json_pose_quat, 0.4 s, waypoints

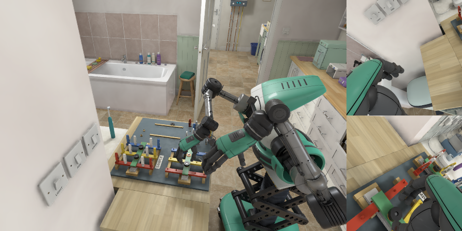R 533 42 92, 0 0 -100, 100 9 0, 37, tips 15 20 124, 24 72 125, 7 73 125, -10 41 63, -21 40 56. L 472 347 365, 0 0 -100, -100 0 0, 96, tips 15 12 123, 21 -106 124, 4 -106 125, -13 -107 122, -28 -104 102. Base. Camera 671 795 831, -8 -84 -53, -100 9 1
{"right": {"position": [0.533, 0.042, 0.092], "rotation": [0.000, -0.673, -0.740, -0.002], "gripper": 0.037, "thumb": [0.015, 0.020, 0.124], "index": [0.024, 0.072, 0.125], "middle": [0.007, 0.073, 0.125], "ring": [-0.010, 0.041, 0.063], "little": [-0.021, 0.040, 0.056]}, "left": {"position": [0.472, 0.347, 0.365], "rotation": [0.000, -0.707, 0.707, -0.002], "gripper": 0.096, "thumb": [0.015, 0.012, 0.123], "index": [0.021, -0.106, 0.124], "middle": [0.004, -0.106, 0.125], "ring": [-0.013, -0.107, 0.122], "little": [-0.028, -0.104, 0.102]}, "base": [0.000, 0.000, 0.000]}

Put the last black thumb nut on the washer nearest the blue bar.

{"right": {"position": [0.543, -0.102, 0.089], "rotation": [-0.001, -0.739, -0.674, -0.001], "gripper": 0.038, "index": [0.024, 0.074, 0.125], "middle": [0.006, 0.073, 0.125], "ring": [-0.010, 0.041, 0.066], "little": [-0.022, 0.040, 0.059]}, "left": {"position": [0.472, 0.346, 0.365]}}
